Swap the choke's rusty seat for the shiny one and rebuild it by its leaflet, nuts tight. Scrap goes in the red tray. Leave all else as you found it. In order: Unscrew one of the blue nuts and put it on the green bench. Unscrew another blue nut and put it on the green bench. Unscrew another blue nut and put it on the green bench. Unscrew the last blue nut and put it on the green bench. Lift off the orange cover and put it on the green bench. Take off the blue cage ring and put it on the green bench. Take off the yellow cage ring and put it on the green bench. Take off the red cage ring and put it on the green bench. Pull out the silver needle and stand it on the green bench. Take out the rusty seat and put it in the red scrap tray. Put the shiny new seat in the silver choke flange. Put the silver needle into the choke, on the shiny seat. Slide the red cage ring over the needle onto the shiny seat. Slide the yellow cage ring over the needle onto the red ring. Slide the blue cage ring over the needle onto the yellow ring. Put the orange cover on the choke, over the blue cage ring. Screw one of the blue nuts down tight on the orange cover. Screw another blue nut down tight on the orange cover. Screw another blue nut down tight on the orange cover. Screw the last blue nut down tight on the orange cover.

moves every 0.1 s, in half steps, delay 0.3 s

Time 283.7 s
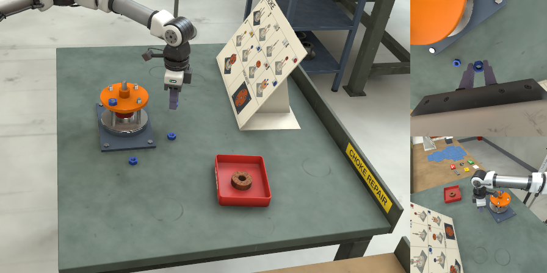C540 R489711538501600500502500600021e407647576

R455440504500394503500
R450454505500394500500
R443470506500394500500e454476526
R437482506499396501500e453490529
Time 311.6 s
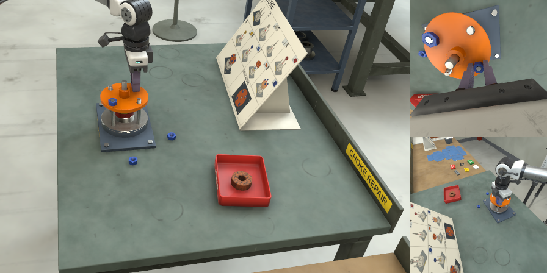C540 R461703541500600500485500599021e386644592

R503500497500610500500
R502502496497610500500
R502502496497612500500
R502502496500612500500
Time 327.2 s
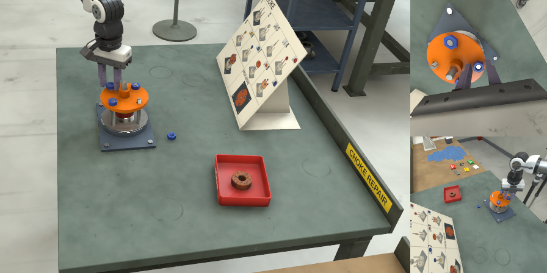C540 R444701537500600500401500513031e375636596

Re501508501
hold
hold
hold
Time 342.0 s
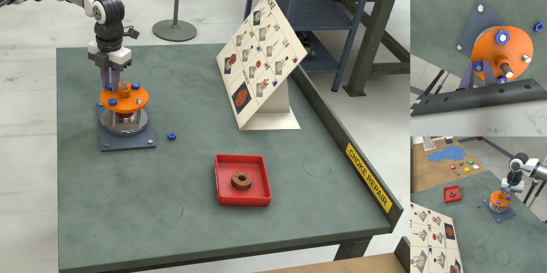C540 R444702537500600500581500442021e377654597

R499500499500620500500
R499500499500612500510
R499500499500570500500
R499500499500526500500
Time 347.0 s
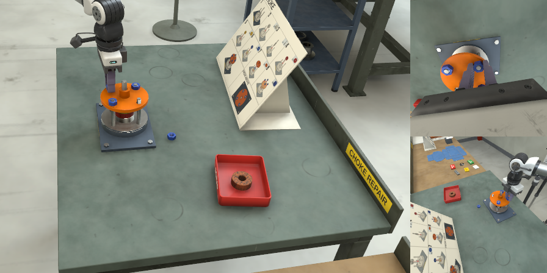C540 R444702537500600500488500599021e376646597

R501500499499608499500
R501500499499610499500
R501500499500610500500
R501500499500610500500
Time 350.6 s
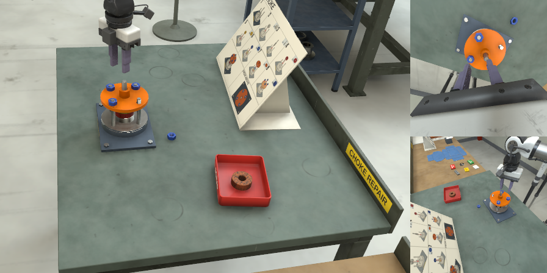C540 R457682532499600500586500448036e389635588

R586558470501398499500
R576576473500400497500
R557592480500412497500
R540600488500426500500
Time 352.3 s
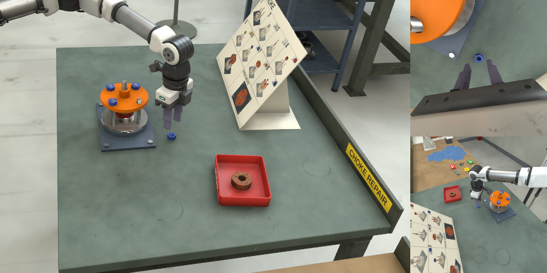C540 R489717520500600500554500584036e413646569

R499536501
R500524500
R500514500
hold
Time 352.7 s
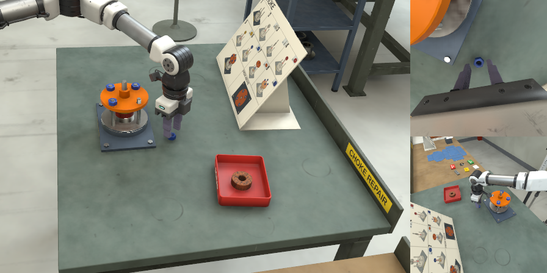C540 R489726520500600500555500583036e414651568

hold
R500498500500500500464
hold
hold
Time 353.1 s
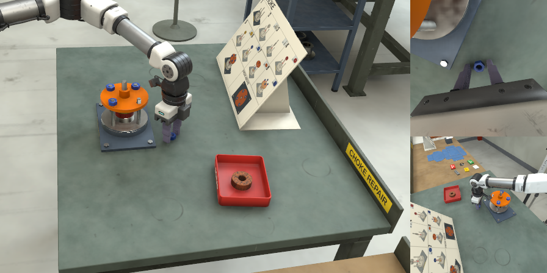C540 R489729520500600500555500583036e414652568

hold
hold
hold
hold
hold
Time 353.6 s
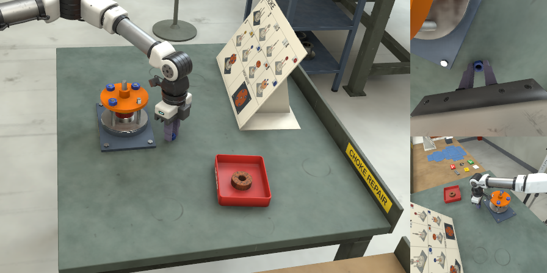C540 R489729520500600500555500583021e415652568

R501478501500490500500
R500452500500476500500
R497420500500452500500
R493400501500430500500
R487392504500412500500
R480396502500402500500
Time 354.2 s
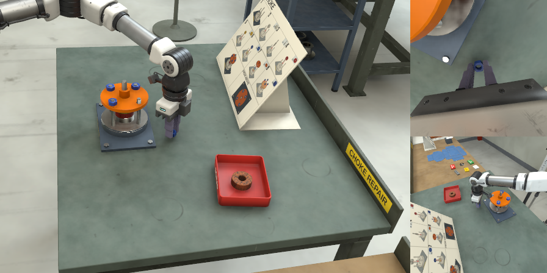C540 R489722520500600500545500589021e414647569

R474408505500396500500
R469422504500396503500
R463440504500396503500e471466516
R457454504500396500500e472492526
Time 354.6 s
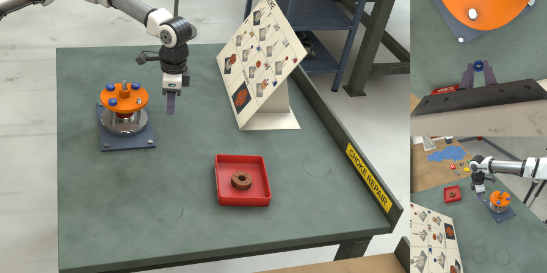C540 R486700521501600500481500598021e409633570

R453470508500396500500e469500531
R450480508499396501500e469502531
R449492506499396501500e468500530
R450504508500402503500e466492525
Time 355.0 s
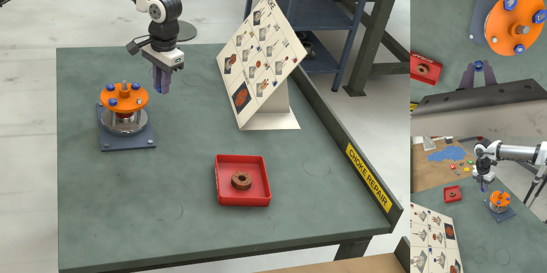C540 R478688522501600500418500558021e402628575

R463512507500424503500e474488516
R479516503500450500500
R492512500500474500500
hold
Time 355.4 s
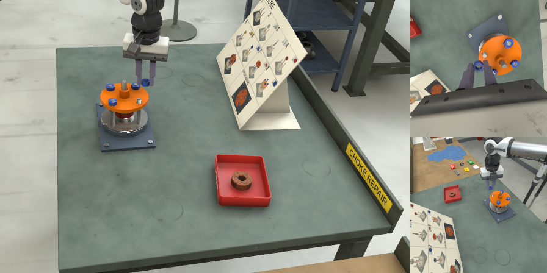C540 R468687523500600500400500496021e397628579

hold
R500500500
hold
hold
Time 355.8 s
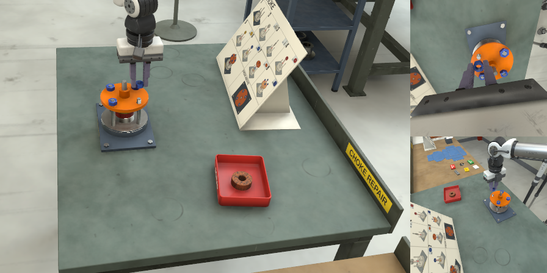C540 R465689524500600500404500473021e395626580

hold
R500518500
R500534500
R500542500
R499538499
R499528499
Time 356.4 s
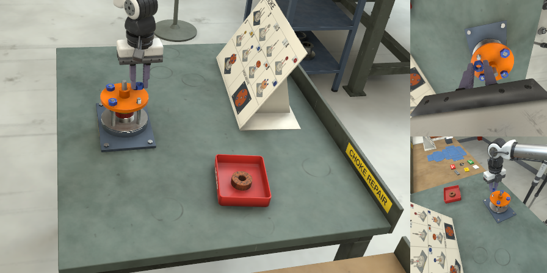C540 R465691524500600500404500473021e395627581

R500518500
R500514500
R500514500
R500510500
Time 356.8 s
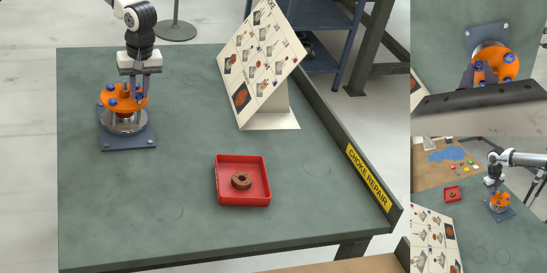C540 R465699523500600500404500473021e396630581

hold
hold
R500504500500546500500
R500504500500592500500
R500504500500614500500
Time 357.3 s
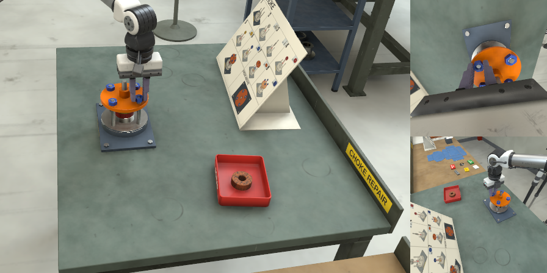C540 R465700523500600500404500473021e396631581

R500504500500616500500
R500504500500616500500
R500504500500616500500
R500504500500616500500
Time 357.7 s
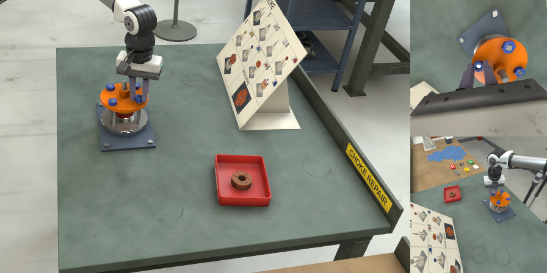C540 R465700523500600500403500525021e397634582

R500504500500616500500
R500504500499616499500e504530504
R500504500499616499500
R500504500500616500500
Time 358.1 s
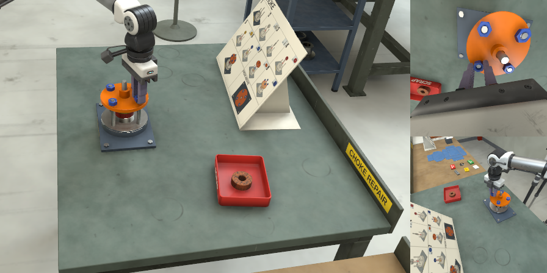C540 R465700524500600500454500589021e397638583

R500504500500616500500
R501504499500616500500
R500504500500616500500
R500504500500616500500
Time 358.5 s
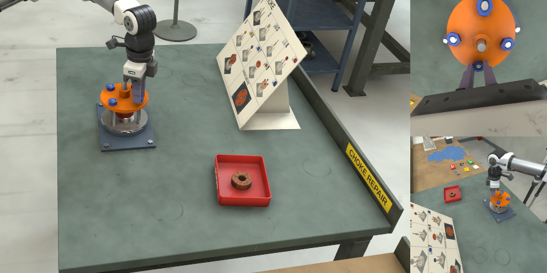C540 R465700524500600500544500590021e398644584

R500504500500616500500
R500504500500616500500
R500504500500616500500
R500504500500616500500e501520501
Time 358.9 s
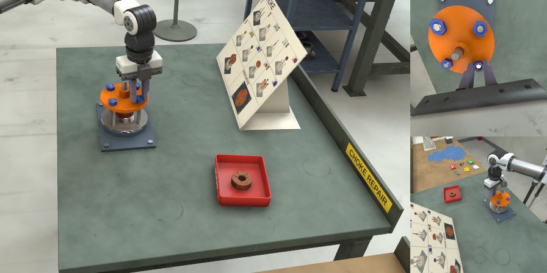C540 R465700524500600500596500527021e398646584

R500504500500616500500
R500504500500616500500
R500504500500616500500
R500504500500616500500
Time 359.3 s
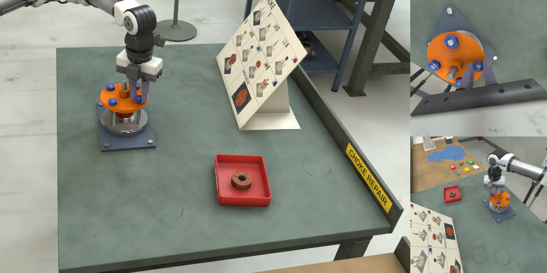C540 R465700524500600500590500456021e398649584

R500504500500614500500
R500504500500614500500
R500504500500608500510
R500504500500570500500
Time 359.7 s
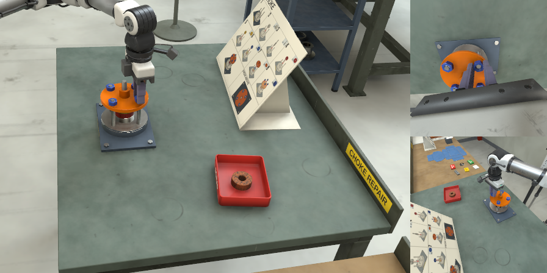C540 R465701524500600500517500402021e399651584

R500504500500528500500
hold
hold
hold
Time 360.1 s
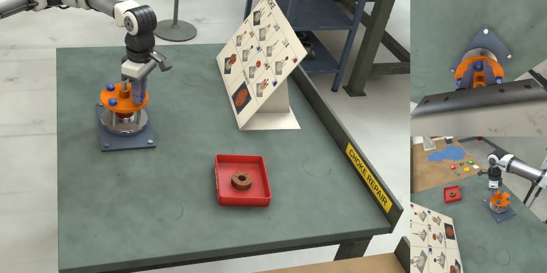C540 R465701524500600500458500409021e399652584

R499498501500492500500
R500498500500452500500e497502503
R500500500500408500500
R500500500500386500500
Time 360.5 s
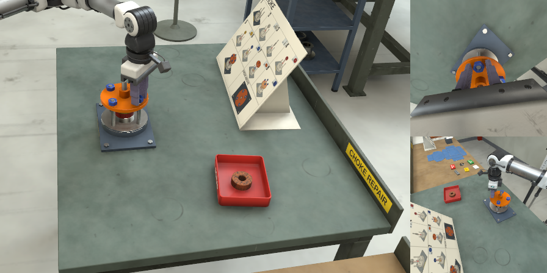C540 R465701523500600500457500410031e399652584

R500500500500382500500
R500500500500380500500
R500500500500380500500
R500500500500380500500e500498500
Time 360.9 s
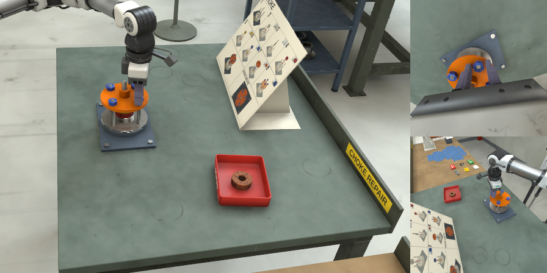C540 R465701524500600500511500401031e399652584

R500500500497380500500
R500500500497380500500
R500500500500380500500
R500500500501382501500
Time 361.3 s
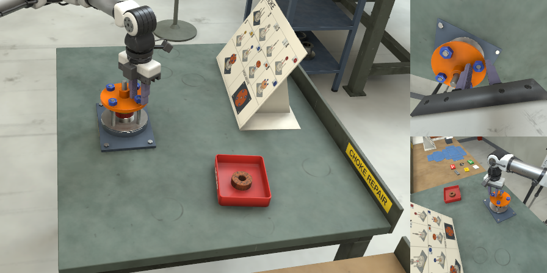C540 R465701523500600500589500454031e398650584

R500500500500382500500
R500500500500380500500
R500500500500380500500
R500500500500380500500
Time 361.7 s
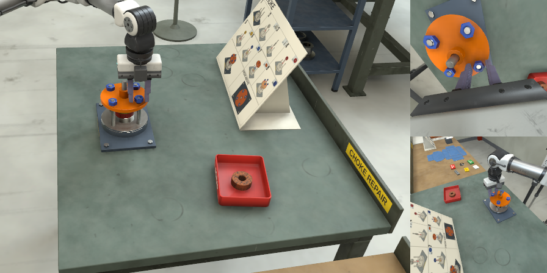C540 R465701524500600500596500528031e398647584

R500500500500380500500
R500500500500382500500
R500500500500382500500
R500500500500380500500e499488499
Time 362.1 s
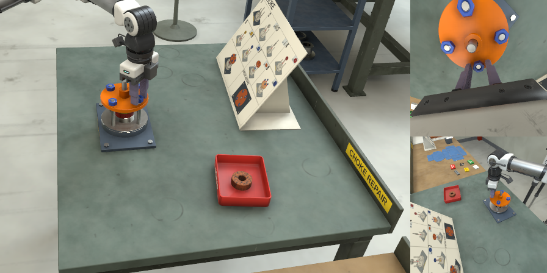C540 R465701524500600500540500592031e398644584

R500500500500380500500
R500500500500380500500
R500500500500380500500
R500500500500382500500
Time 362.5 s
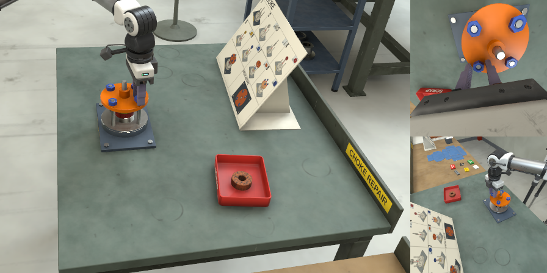C540 R465701524500600500456500590031e397640583

R500498500500390500469
R500500500500428500500
hold
hold
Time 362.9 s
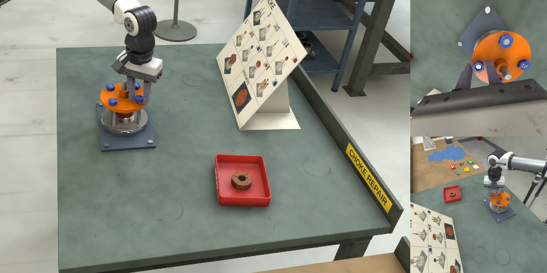C540 R465701524500600500403500524031e397635583

hold
hold
hold
hold
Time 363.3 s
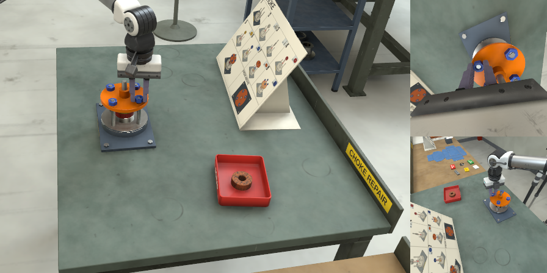C540 R465701524500600500400500492021e396633582

R500500500500548500500
R500500500500596500500
R500500500500618500500
R500500500500620500500
R500500500500620500500
R500500500500620500500e503528506
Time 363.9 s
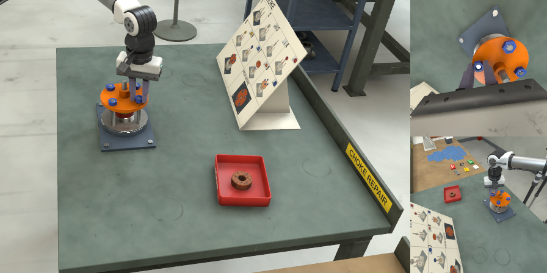C540 R465701524500600500403500526021e397635582

R500500500500620500500
R500500500500620500500
R500500500500618500500
R500500500500618500500
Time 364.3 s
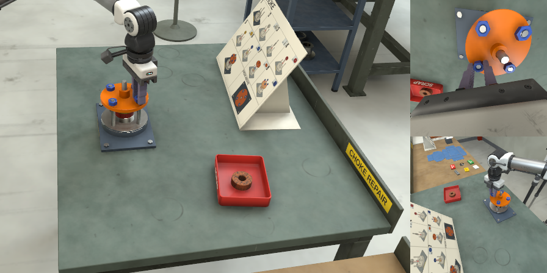C540 R465701524500600500458500591021e397640583

R500500500500620500500
R500500500500620500500
R500500500500620500500
R500500500500620500500
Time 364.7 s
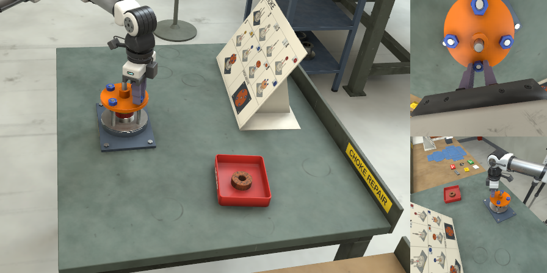C540 R465701524500600500542500591021e398644584

R500500500500620500500e501520501
R500500500500620500500
R500500500500620500500
R500500500499620499500
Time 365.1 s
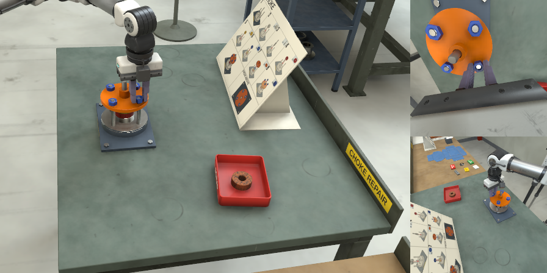C540 R465701523500600500597500526021e398647584

R500500500500620500500
R500500500500620500500
R500500500500620500500
R500500500500620500500
